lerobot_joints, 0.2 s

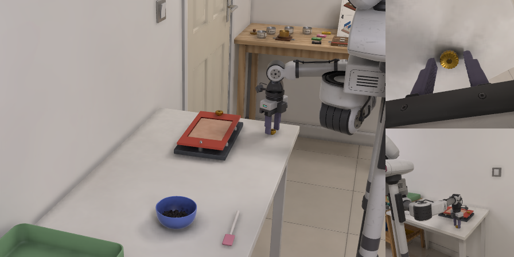R joints 113 95 -93 121 92 -85 32, 493 -334 21, 0 0 -100, -41 -91 0, 44. Torso joints 566. Base. Camera 182 1476 825, 30 -86 -41, -95 -33 0
{"j1.pos": 112.9, "j2.pos": 94.9, "j3.pos": -93.1, "j4.pos": 120.6, "j5.pos": 92.4, "j6.pos": -84.9, "j7.pos": 31.8, "grip.pos": 40, "t1.pos": 565.6, "forward.pos": 0.0, "left.pos": 0.0, "turn_left.pos": 0.0}

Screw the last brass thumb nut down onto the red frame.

{"j1.pos": 112.8, "j2.pos": 94.5, "j3.pos": -93.5, "j4.pos": 120.6, "j5.pos": 91.8, "j6.pos": -84.7, "j7.pos": 31.9, "grip.pos": 40, "t1.pos": 565.6, "forward.pos": -0.1, "left.pos": -0.1, "turn_left.pos": 0.0}
